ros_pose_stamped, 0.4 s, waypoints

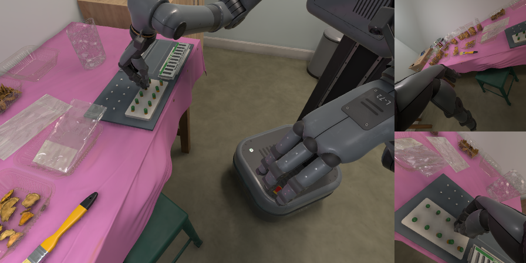R 603 -179 783, -23 17 -96, 78 -56 -28, 0, tips 18 41 124, 24 50 124, 6 45 122, -13 41 63. L 449 274 934, 0 0 -100, -100 0 0, 96, tips 17 13 122, 29 -106 123, 6 -107 125, -18 -107 121. Camera 652 367 1206, -24 -58 -78, -93 37 1
right_pose: {position: {x: 0.6035, y: -0.1790, z: 0.7827}, orientation: {x: -0.882, y: -0.450, z: 0.065, w: 0.128}}
right_gripper: {position: 0.0000}
right_thumb: {thumb_x: 0.0180, thumb_y: 0.0407, thumb_z: 0.1239}
right_index: {index_x: 0.0237, index_y: 0.0496, index_z: 0.1243}
right_middle: {middle_x: 0.0056, middle_y: 0.0445, middle_z: 0.1215}
right_ring: {ring_x: -0.0132, ring_y: 0.0406, ring_z: 0.0630}
left_pose: {position: {x: 0.4491, y: 0.2740, z: 0.9344}, orientation: {x: 0.707, y: -0.707, z: 0.000, w: 0.001}}
left_gripper: {position: 0.0960}
left_thumb: {thumb_x: 0.0169, thumb_y: 0.0127, thumb_z: 0.1219}
left_index: {index_x: 0.0291, index_y: -0.1060, index_z: 0.1235}
left_middle: {middle_x: 0.0056, middle_y: -0.1069, middle_z: 0.1246}
left_ring: {ring_x: -0.0180, ring_y: -0.1070, ring_z: 0.1210}

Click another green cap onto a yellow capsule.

right_pose: {position: {x: 0.5886, y: -0.1996, z: 0.7966}, orientation: {x: -0.882, y: -0.449, z: 0.066, w: 0.126}}
right_gripper: {position: 0.0003}
right_thumb: {thumb_x: 0.0170, thumb_y: 0.0440, thumb_z: 0.1226}
right_index: {index_x: 0.0237, index_y: 0.0502, index_z: 0.1239}
right_middle: {middle_x: 0.0056, middle_y: 0.0501, middle_z: 0.1240}
right_ring: {ring_x: -0.0132, ring_y: 0.0406, ring_z: 0.0646}
left_pose: {position: {x: 0.4486, y: 0.2734, z: 0.9354}, orientation: {x: 0.706, y: -0.708, z: 0.000, w: 0.001}}
